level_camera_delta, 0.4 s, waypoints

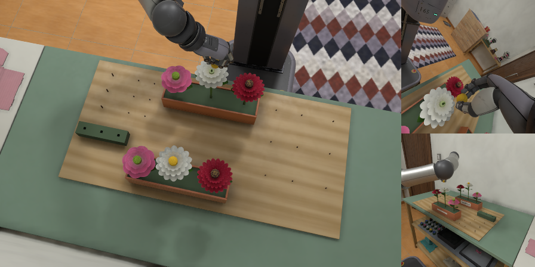R 25 777 454, 0 100 0, 100 0 -9, 16, tips 14 25 105, 20 53 105, 6 54 105, -9 36 48. Base. Camera 1859, -1 95 32, 100 1 0

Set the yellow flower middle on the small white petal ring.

R491536511500500500485t501508498i499497499m500496499r500500500
